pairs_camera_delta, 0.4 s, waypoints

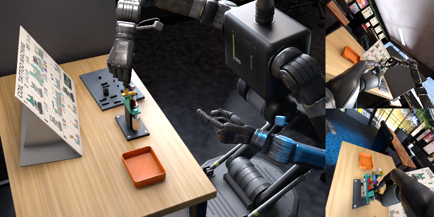R -115 -84 1365, -1 78 62, -21 61 -77, 1, tips 16 35 124, 16 59 124, 7 44 63, -10 42 57, -22 41 51. L 166 4 1289, -42 -66 62, 90 -25 35, 0, tips 33 -78 95, 29 -110 121, 6 -40 64, -10 -38 59, -22 -38 54. Base. Camera 1798, 0 -78 -62

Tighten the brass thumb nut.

R: position x=+1 y=+1 z=+0 rotation rx=+0.1 ry=+24.1 rz=+18.8 grip=-1 thumb thumb_x=+1 thumb_y=+12 thumb_z=-4 index index_x=+2 index_y=-9 index_z=-3 middle middle_x=+0 middle_y=+0 middle_z=+0 ring ring_x=-1 ring_y=+1 ring_z=-1 little little_x=+0 little_y=+1 little_z=-1 | L: position x=+0 y=+0 z=+0 rotation rx=+0.0 ry=+0.0 rz=+0.0 thumb thumb_x=+0 thumb_y=+0 thumb_z=+1 index index_x=+0 index_y=+0 index_z=+0 middle middle_x=+0 middle_y=+0 middle_z=+0 ring ring_x=+0 ring_y=+1 ring_z=+0 little little_x=+0 little_y=+0 little_z=+0 | base forward=+0 left=+0 turn_left=+0.0
